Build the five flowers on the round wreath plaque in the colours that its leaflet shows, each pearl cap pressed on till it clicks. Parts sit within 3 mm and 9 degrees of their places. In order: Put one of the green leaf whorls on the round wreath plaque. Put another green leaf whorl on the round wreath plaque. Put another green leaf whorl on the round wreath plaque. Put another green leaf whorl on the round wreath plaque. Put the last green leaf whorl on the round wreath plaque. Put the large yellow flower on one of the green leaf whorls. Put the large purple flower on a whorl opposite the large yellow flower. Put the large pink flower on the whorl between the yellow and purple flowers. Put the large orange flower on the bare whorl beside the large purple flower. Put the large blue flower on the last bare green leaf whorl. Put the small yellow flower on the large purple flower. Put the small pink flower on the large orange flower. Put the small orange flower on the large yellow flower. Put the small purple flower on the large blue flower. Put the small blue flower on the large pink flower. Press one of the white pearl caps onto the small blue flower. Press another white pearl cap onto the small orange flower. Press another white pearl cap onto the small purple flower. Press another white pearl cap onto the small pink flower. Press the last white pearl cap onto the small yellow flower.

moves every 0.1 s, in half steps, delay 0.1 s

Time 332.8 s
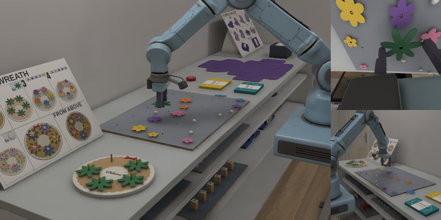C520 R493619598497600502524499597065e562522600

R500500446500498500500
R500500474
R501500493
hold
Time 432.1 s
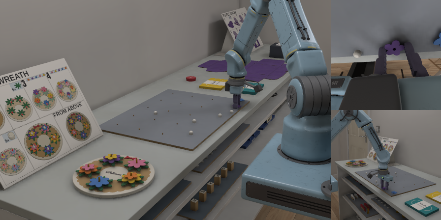C520 R569635639500600500539500592034e592517599

R498466496
R485444480500502500500
R467436461
R449450438498502499500
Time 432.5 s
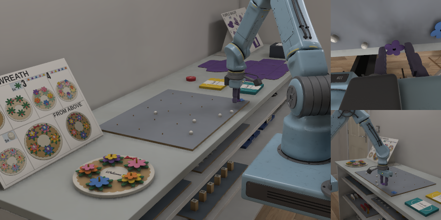C520 R567626637500600500540500592034e592512595

R440476421498504499500
R436494414500504500500
R434498413500504500500
R431500413500506500500
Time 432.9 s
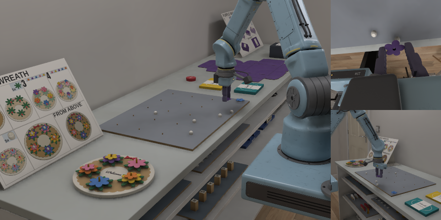C520 R554621620500600501542499591034e585505584

R431500413500506500500
R434500413500506500500
R433500415500506500500
R433500415500504500500
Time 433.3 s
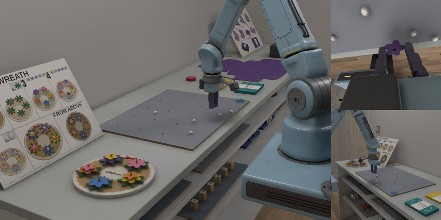C520 R539621601500600501546499589034e574502574

R433500415499504502500
R434500413499506502500
R432500412500508500500
R432500412500506500500
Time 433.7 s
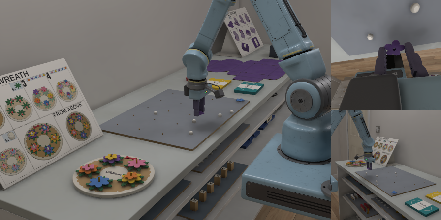C520 R524621582500600501550499587034e563501564

R433500415500506500500
R433500415500506500500
R434502413500506500500e459510459
R434502413500506500500
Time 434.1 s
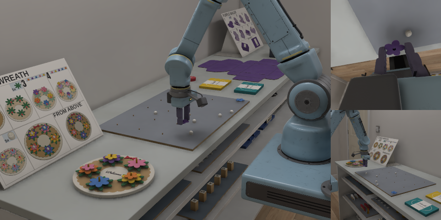C520 R509621564500600501554499584034e553501553

R433500415500506500500
R431500413500506500500
R432500412499506502500
R434500413499506502500
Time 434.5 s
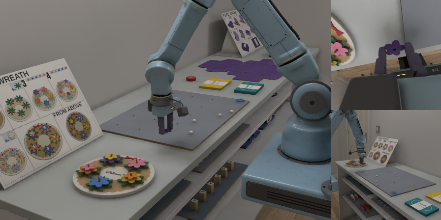C520 R494621545500600502558499581034e544504543

R434500413500506500500
R431500413500506500500
R433500415500506500500
R433500415500506500500
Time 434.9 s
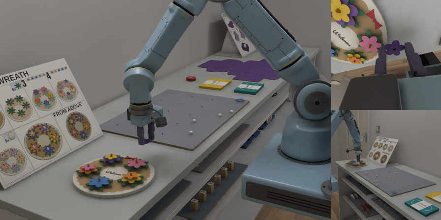C520 R480621526500600502562499578034e535509532

R434500413500504500500
R434500413499504502500
R433502415499506502500
R433502415
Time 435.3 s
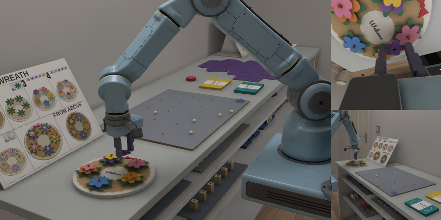C520 R465621507500600501565499576034e527517521

R436500417500504500500
R449500436
R466500457
R482500478
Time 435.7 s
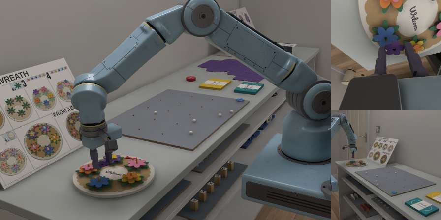C520 R453621492500600502567498574034e520527510

hold
hold
hold
R500514500
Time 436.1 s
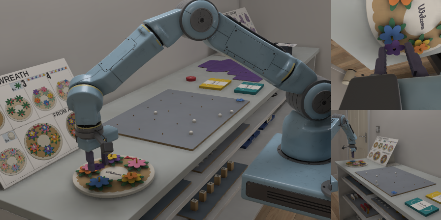C520 R451621490500600502567499574034e519529509

R500528500500502500500
R500530500
R500522500
R500518500
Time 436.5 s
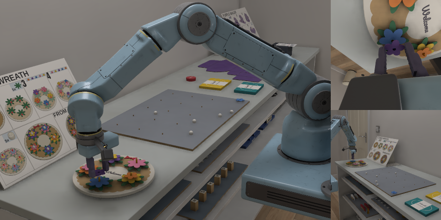C520 R451626490500600501567499574034e518532508

R500518500
R500518500
R500516500
R500510500
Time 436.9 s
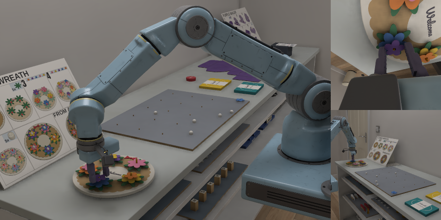C520 R451630490500600502567499574034e516534508

hold
hold
R498500499500500500510
R497500497500500500509
hold
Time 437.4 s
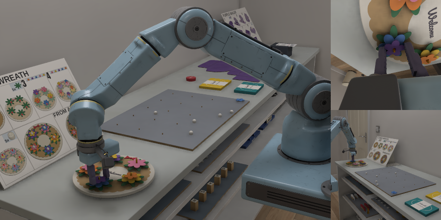C520 R451631490500600502567499574034e516534508

hold
hold
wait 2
R500484500
R503468505
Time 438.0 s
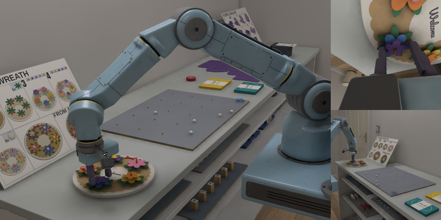C520 R451631490500600502567499574043e516535508

R521458528
R540460553e530446542
R553472574500498500500e534442553
R559490583
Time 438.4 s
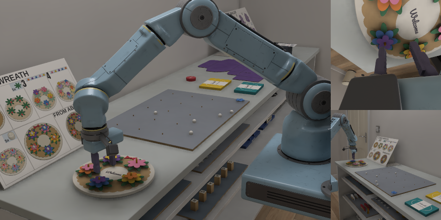C520 R455623495500600502568499574043e520527512

R562498586
R562498586
R563500587500498500500
R563500587
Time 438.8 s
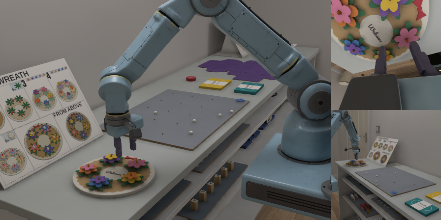C520 R468622514500600501567499574043e528516523

R562500589
R562500589500498500500
R563500587
R563498587501498498500
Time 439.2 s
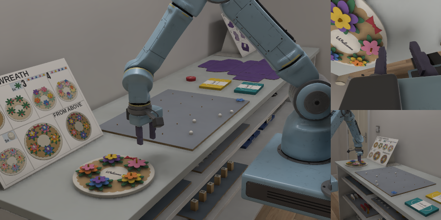C520 R482622533499600501566500575043e536509534

R562500586500498497500
R560500587
R562500589500498500500
R563500587
